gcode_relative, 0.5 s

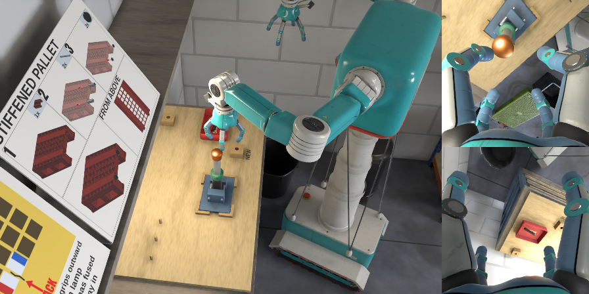R 391 -47 360, 0 0 -100, 0 100 0, 126, tips 0 -73 123, 72 0 123, 0 72 123, -72 0 123. L 351 513 320, 0 1 -100, 35 -94 -1, 71, tips 0 43 123, 42 0 123, 0 -42 123, -42 0 123. Base. Camera -128 1389 1388, 33 -58 -74, -87 -49 0

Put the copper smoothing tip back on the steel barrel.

T2 G91 G1 X-33.3 Y-22.0 Z29.4 A0.0 B0.0 C0.0 S78.9
T2 M100 (thumb) 0.0 2.7 0.1
T2 M100 (index) 1.7 0.0 0.1
T2 M100 (middle) 0.0 -1.7 0.1
T2 M100 (ring) -3.0 0.0 0.1
